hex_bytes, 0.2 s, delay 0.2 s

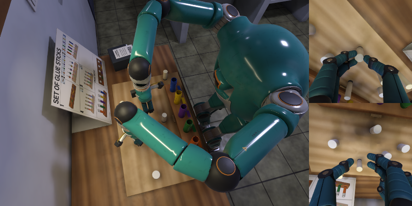R -50 654 353, 2 100 -2, 38 -2 -92, 31, tips 0 -25 145, 12 23 146, -12 24 146. L -94 700 225, -1 100 0, -80 0 60, 14, tips 0 15 145, 12 -16 146, -12 -15 146. Base. Camera 780, -1 87 49, 100 1 0

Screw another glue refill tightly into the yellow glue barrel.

667670879800800800C0880080080080080080080080080074965067C80081048BFFB80080080080080D7F3800800800800800800
